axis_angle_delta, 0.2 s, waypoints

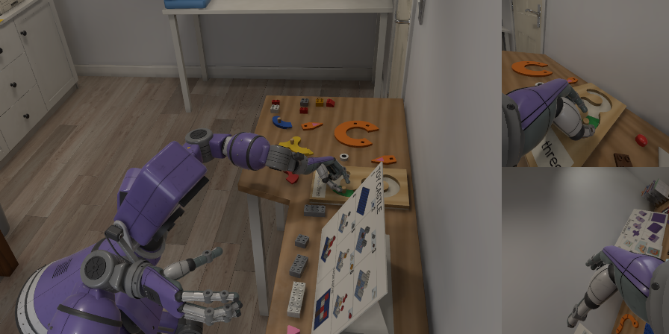R 414 -306 415, 94 34 2, 34 -94 8, 96, tips 15 -12 123, 21 106 124, 4 106 125, -13 107 122. L 677 363 51, 65 -43 -63, -60 -80 -8, 17, tips 15 -25 124, 15 -69 125, 7 -43 73, -10 -40 66. Base. Camera 541 -840 1048, -10 79 -60, 100 6 -8

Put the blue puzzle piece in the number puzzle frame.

right position: 0.0 0.0 0.0
left position: -1.5 -0.6 4.1; rotation: -0.50 0.81 0.31 0.7; gripper: 2.2; thumb: 0.0 0.4 0.0; index: 0.0 -0.3 0.0; middle: 0.0 0.0 0.1
base: 0.0 0.0 0.0
